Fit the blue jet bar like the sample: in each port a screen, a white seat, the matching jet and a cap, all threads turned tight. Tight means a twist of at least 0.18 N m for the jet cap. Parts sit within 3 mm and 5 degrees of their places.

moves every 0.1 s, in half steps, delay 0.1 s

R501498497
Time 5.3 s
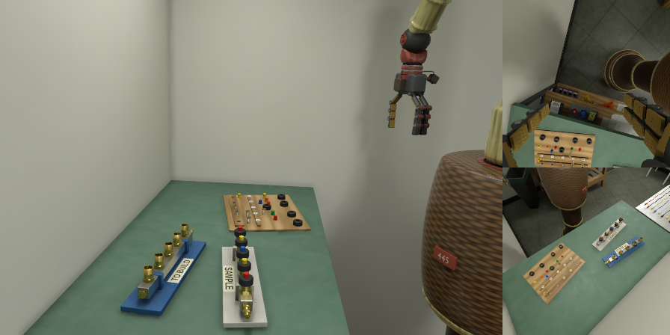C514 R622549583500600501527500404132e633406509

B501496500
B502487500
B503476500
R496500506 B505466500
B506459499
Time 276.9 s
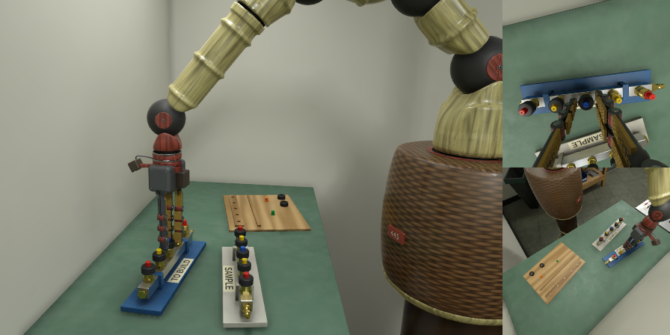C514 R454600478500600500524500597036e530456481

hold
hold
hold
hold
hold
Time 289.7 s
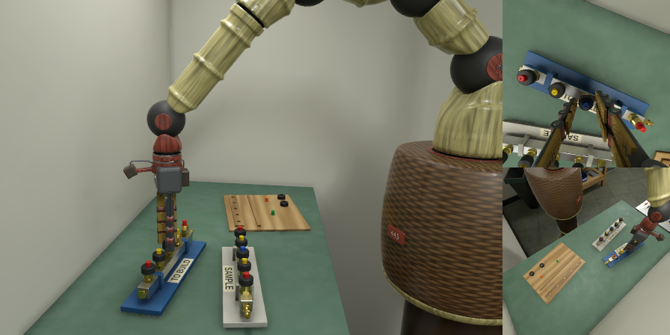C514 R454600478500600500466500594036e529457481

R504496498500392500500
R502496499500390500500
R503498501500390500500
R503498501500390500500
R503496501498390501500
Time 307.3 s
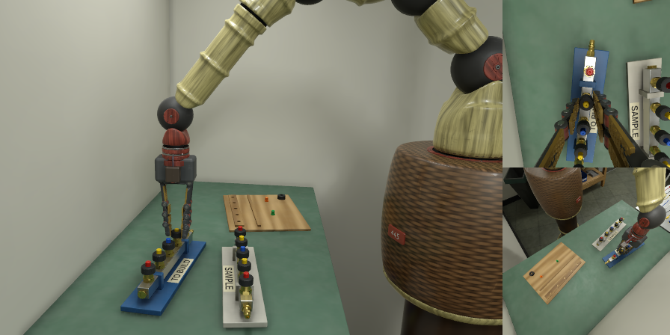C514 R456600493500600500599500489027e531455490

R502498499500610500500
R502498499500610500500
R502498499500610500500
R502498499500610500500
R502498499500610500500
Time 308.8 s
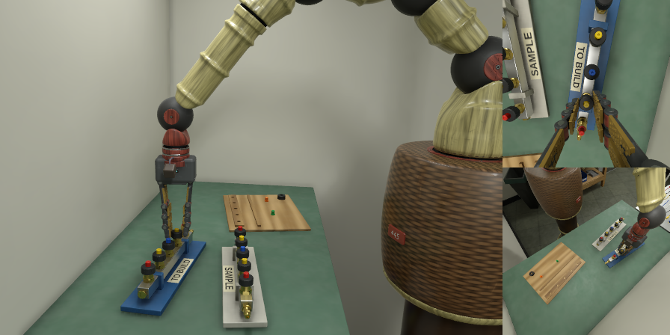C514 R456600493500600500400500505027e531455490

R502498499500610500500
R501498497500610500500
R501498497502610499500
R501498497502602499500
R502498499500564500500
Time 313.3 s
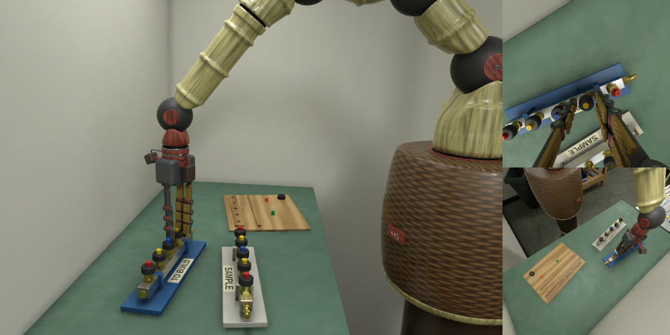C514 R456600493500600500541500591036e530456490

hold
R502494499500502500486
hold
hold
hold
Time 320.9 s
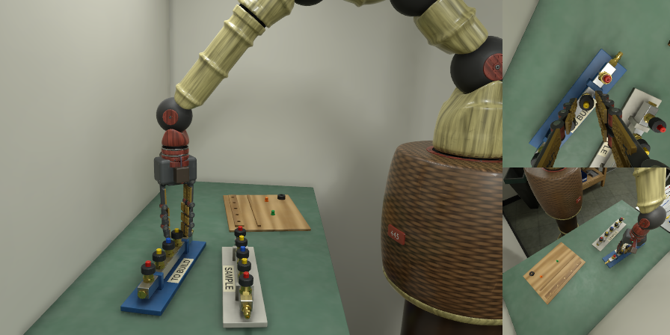C514 R456600493500600500580500560036e530456490

R504498498500398500500
R502496499500436500500
hold
hold
R504496498500500500487
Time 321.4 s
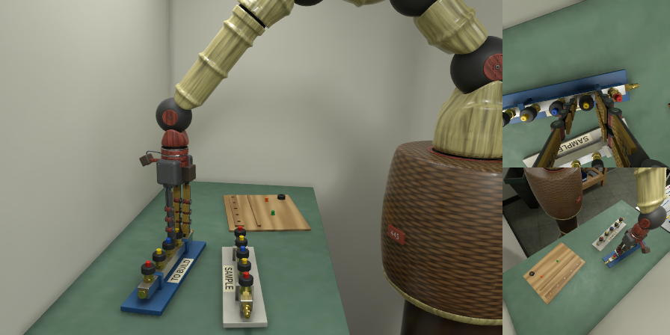C514 R456600493501600500532500595036e530456490

hold
hold
hold
hold
hold
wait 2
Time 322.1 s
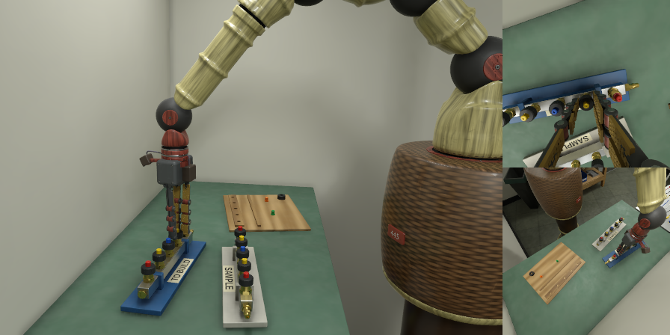C514 R456600493501600500532500595028e530456490

R502496499501508502494
R502496499501546502500
R502496499500586500500
R502496499500606500500
R502496499500610500500
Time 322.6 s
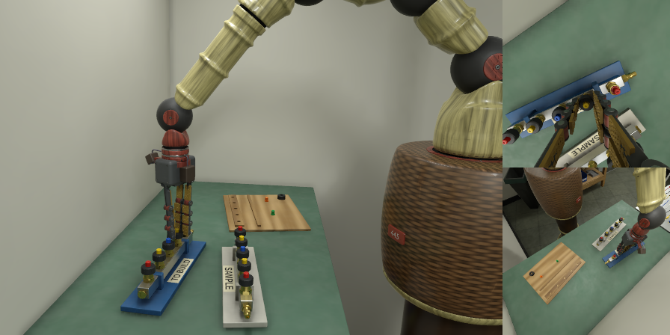C514 R456600493500600500561500579027e530456490

R502496499500610500500
R502496499502610499500
R502496499502610499500
R502496499502608499500
R502496499500608500500
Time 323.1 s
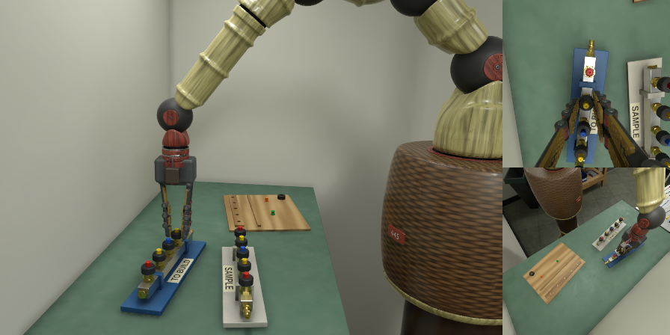C514 R456600493500600500599500488027e530456490

R502496499500610500500
R502496499502610499500
R502496499502610499500
R502496499500610500500
R502496499501610502500
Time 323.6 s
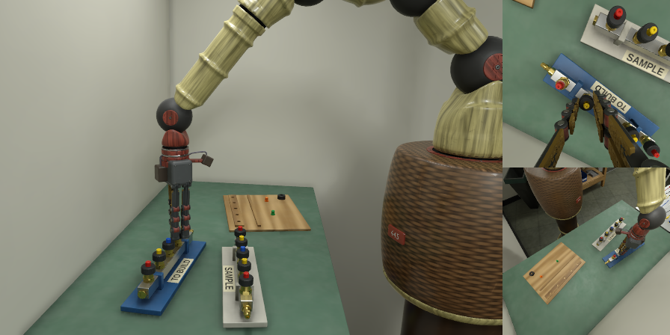C514 R456600493501600500542500409027e530456490

R502496499503610501500
R502496499503610501500
R502496499503610501500
R502496499502610499500
R502496499502608499500
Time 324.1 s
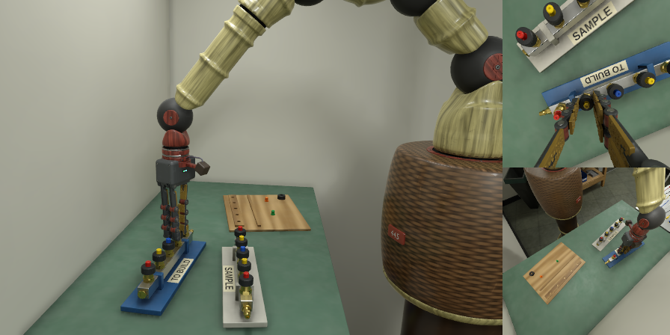C514 R456600493500600500443500418027e530456490

R502496499502608499500
R502496499503610501500
R502496499502610499500
R502496499502610499500
R502496499502610499500
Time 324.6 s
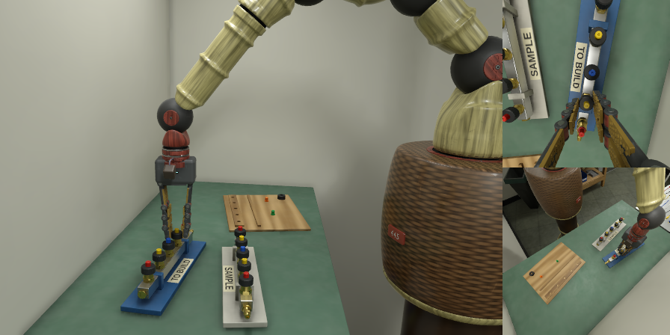C514 R456600493500600500401500516027e530456490

R502496499500610500500
R502496499500610500500
R502496499502610499500
R502496499502602499500
R502496499501564502500
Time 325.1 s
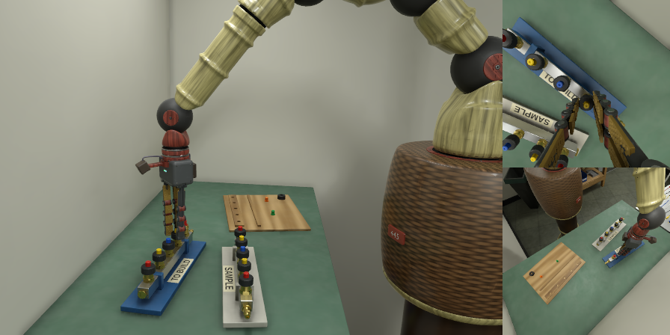C514 R456600493500600500454500589027e530456490

R504496498501522502500
hold
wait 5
R506496498500500500510
R506496498500500500509
hold
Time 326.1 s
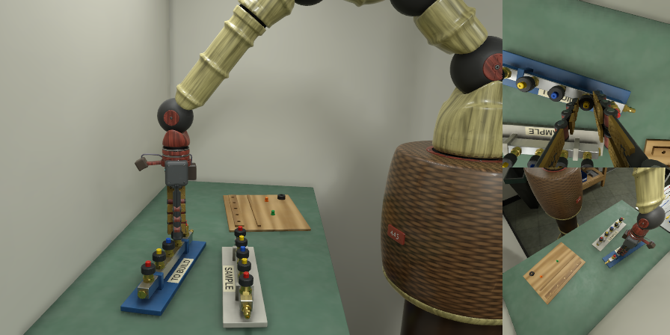C514 R456600493500600500480500598027e530456490

hold
hold
R504496498
hold
hold
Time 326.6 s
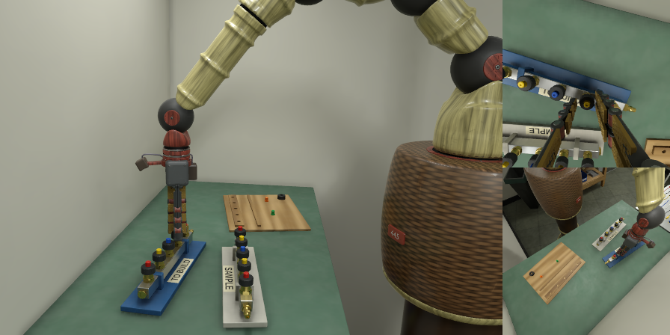C514 R457600492500600500480500598036e531456490

R502496499500476500500
R502496499500434500500
R502496499500402500500
R504496498500392500500
R504496498500392500500
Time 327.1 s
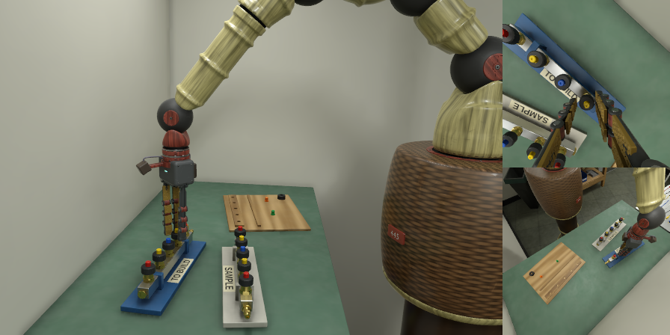C514 R457600493500600500433500574036e530456490

R504496500498392501500
R503496501498392501500
R503496501500392500500
R502496499500390500500
R504496498498390501500
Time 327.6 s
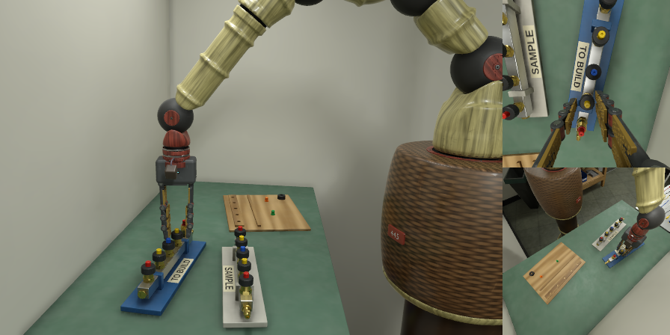C514 R457600493500600500402500482036e530456490

R502496499498392501500
R502496499500392500500
R502496499500392500500
R504496498500392500500
R502496499500416500500
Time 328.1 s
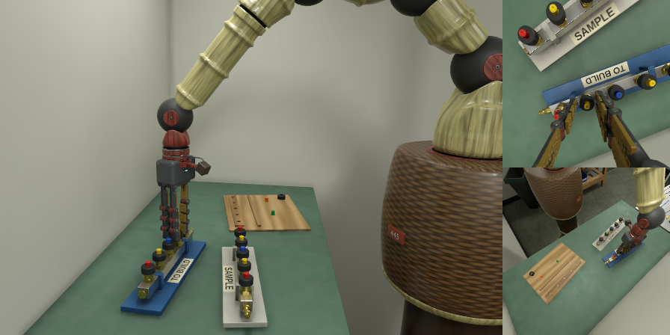C514 R457600493500600500464500407036e530456490

R502496499500458500500
hold
hold
R504496498500502500484
hold
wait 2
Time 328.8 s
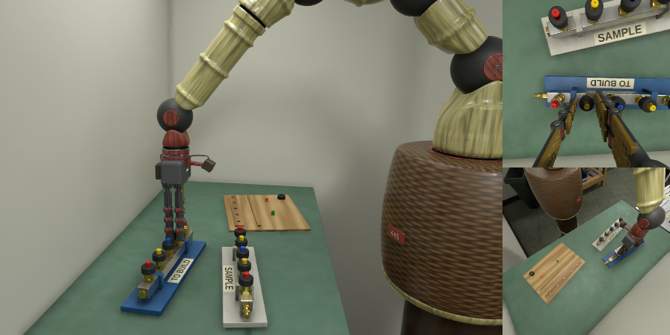C514 R457600493501600500491500400036e530456490

hold
hold
hold
hold
hold
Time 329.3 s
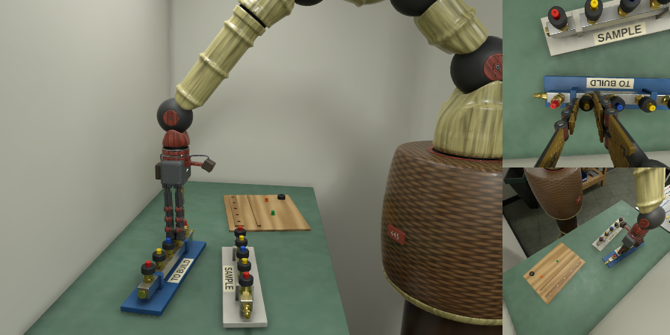C514 R457600493501600500491500400028e530456490

R502496499501500502490
R502496499501520502500
R502496499500556500500
R502496499500580500500
R503496501500588500500
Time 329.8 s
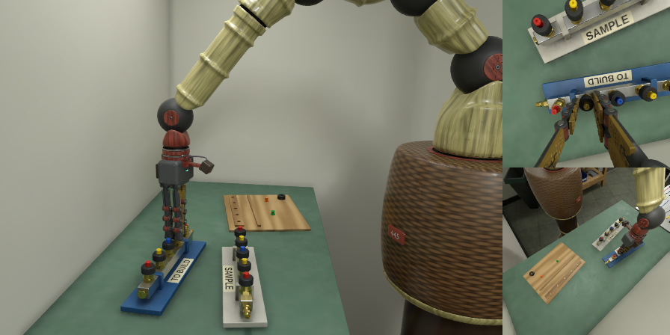C514 R457600493501600500464500407027e530456490

R503496501501590502500
R503496501503590501500
R503496501502590499500
R504496500502590499500
R505498502502590499500
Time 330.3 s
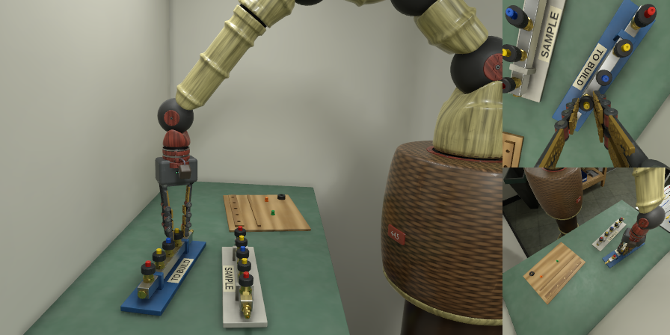C514 R457600492500600500407500464027e530456490

R505498502502590499500
R505496502502588499500
R505496502502582499500
R507496501500572500500
R506496500500566500500
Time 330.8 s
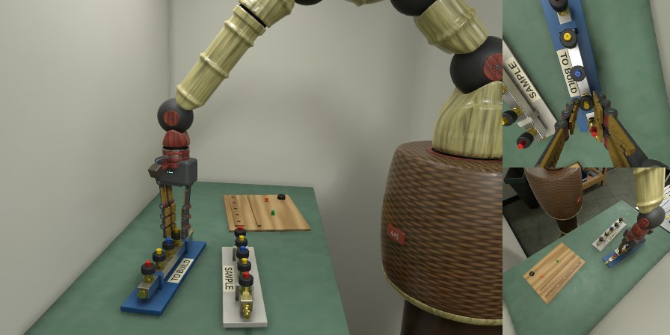C514 R456600493500600500409500542027e531456490

R506496500501562497500
R506496500501560497500
R506498500500558500500
R506498500500556500500
R506498500502542499500
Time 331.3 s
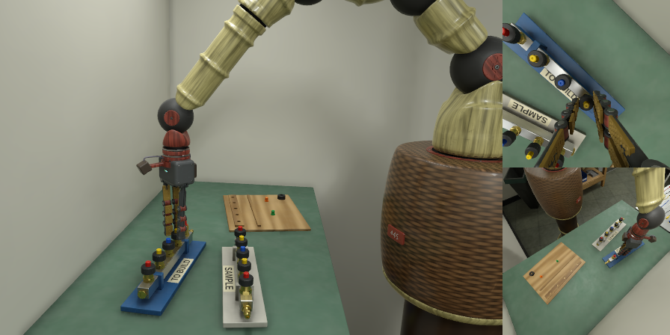C514 R456600493499600500444500583027e531455490

R506498500501522497500
hold
hold
R506496500500502500510
hold
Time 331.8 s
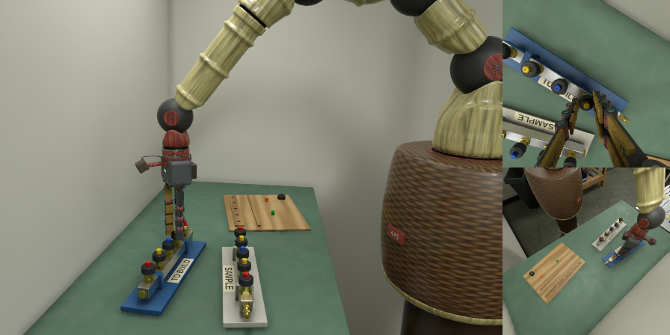C514 R456600493500600500456500590027e530456490

hold
hold
hold
hold
hold
hold
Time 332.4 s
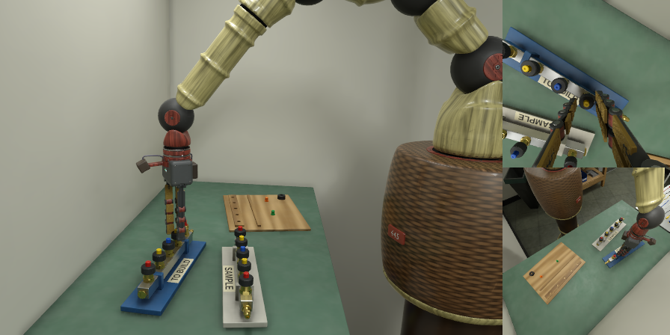C514 R457600493500600500457500590037e531456490

R504474498
R506450504500496500500
R519442531500476500500
R539456560500456500500
R550474581500448500500
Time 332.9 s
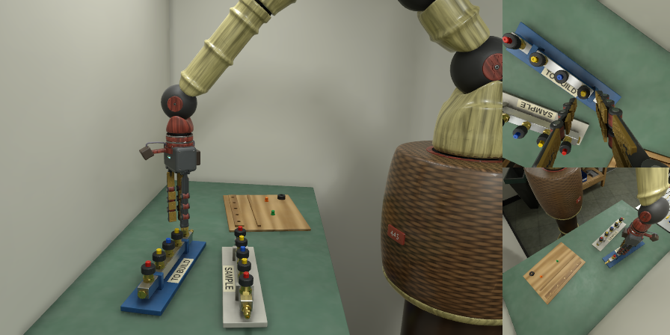C514 R459592497500600500446500584037e534449491

R554490590499446498500
R555498592499446498500
R554498590500446500500
R556496590502446499500
R556494591502444499500
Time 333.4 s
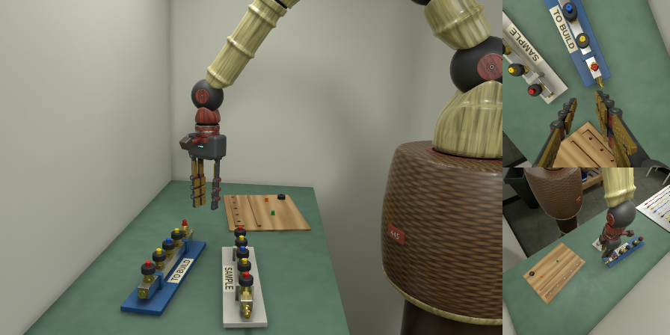C514 R473590522500600499412500547037e541443505

R556496591500444500500
R556496591500446500500
R556498591502446499500
R554496590502446499500
R554496590502446499500
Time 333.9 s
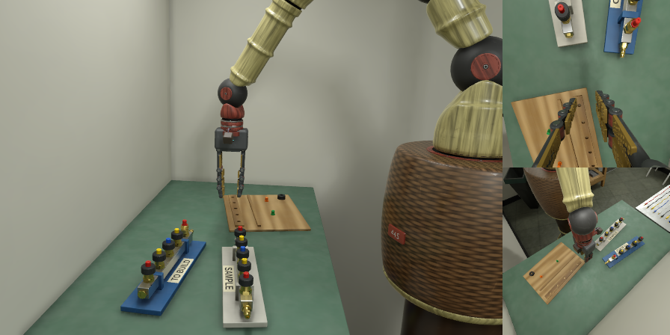C514 R488590547500600499400500498037e548440519

R555496592502444499500
R556496591502444499500
R556496591500446500500
R554496590500446500500
R554496590502446499500
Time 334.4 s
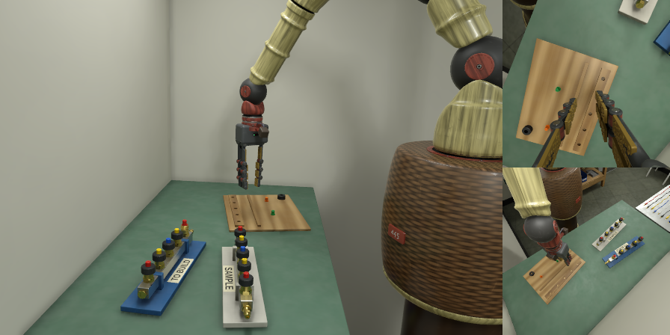C514 R502590573500600499414499449037e556440534

R554496590502446499500
R555496592502444499500
R556498591503444501500
R556502590503446501500
R554508590502446499500
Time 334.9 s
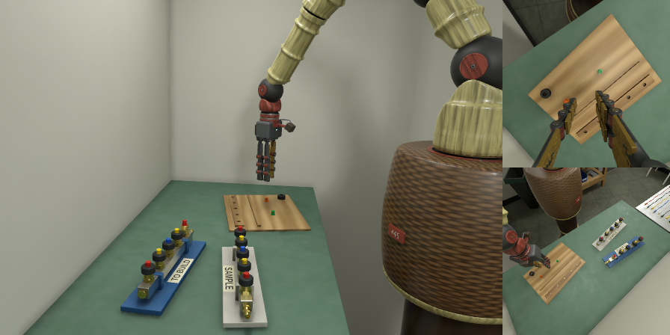C514 R517590598500600499451499413037e565442547

R553518589502446499500
R548534582500446500500
R543546569500446500500
R531554546503444501500
R517552526503446501500
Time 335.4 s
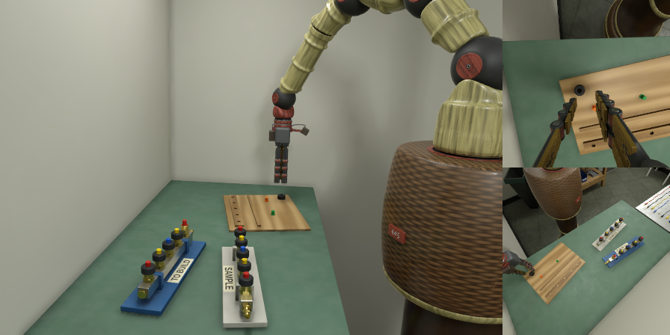C514 R529600621500600499499499400037e571452562

R509542507503458501500
R503528501503470501500
R502512499503484501500
hold
R504496498
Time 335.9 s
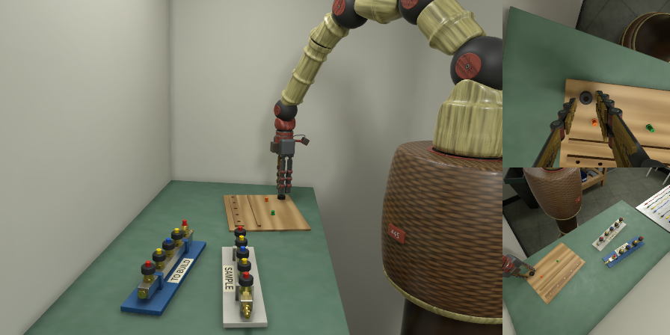C514 R530609623500600500529500404037e571461566

R504498498500500500500
hold
hold
R501496497
hold
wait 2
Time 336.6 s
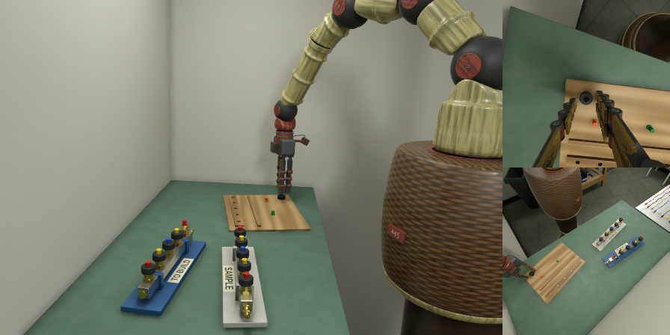C514 R530609623500600500529500404037e570461566

R502506499
R502518499
R503522497
R502520499
R502514499
R504508498
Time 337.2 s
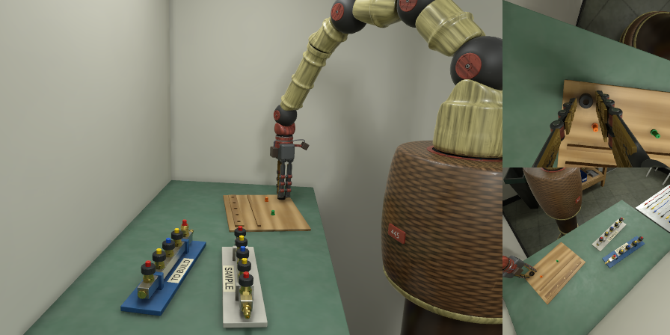C514 R530614623500600500529499404037e570464567

R502500499
hold
R501496497500500500486
hold
hold
hold
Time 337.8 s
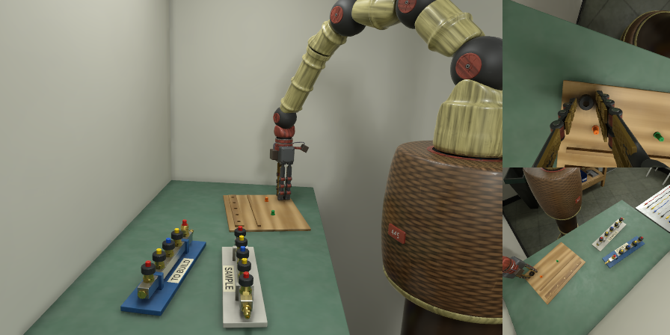C514 R530615623500600500529499404037e569466567

R504496498
hold
hold
hold
R502496499500500500494
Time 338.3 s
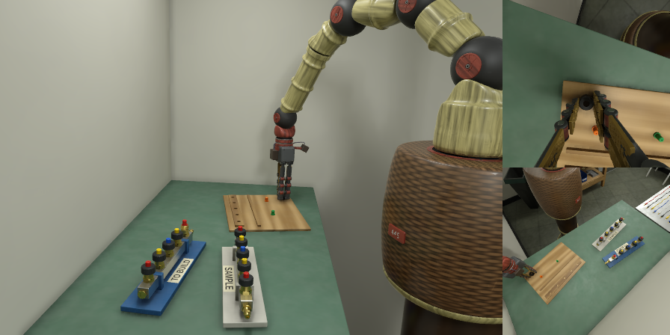C514 R530615623500600500529500404027e569466567

hold
hold
hold
R500474496
R498450490501496502500
R489424479501480502500
